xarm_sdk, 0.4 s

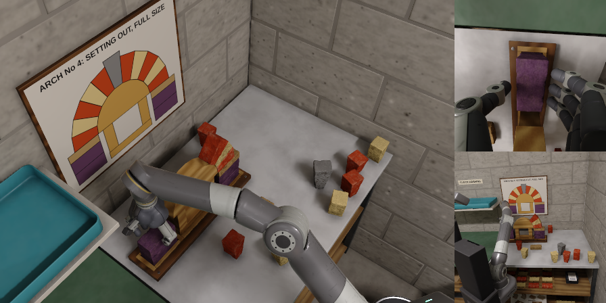R 615 407 139, 0 0 -100, 87 49 0, 69, tips 0 -47 176, 30 45 178, 0 45 178, -30 45 178. Base. Camera -118 476 1376, 59 -25 -77, -40 -92 -1
arm.set_servo_cartesian([615.5, 406.6, 138.6, -179.9, 0.3, 119.5])
arm.set_gripper_position(387)
arm.move_thumb(0.0, -47.4, 175.7)
arm.move_index(30.3, 45.4, 178.1)
arm.move_middle(0.0, 45.2, 178.0)
arm.move_ring(-30.3, 45.3, 178.4)
base.move(0.0, 0.0, 0.0)

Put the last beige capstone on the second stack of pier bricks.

arm.set_servo_cartesian([561.5, 373.4, 187.1, -181.1, 0.9, 120.6])
arm.set_gripper_position(392)
arm.move_thumb(0.0, -48.0, 175.7)
arm.move_index(30.3, 45.8, 178.1)
arm.move_middle(0.0, 45.3, 178.0)
arm.move_ring(-30.3, 45.7, 178.5)
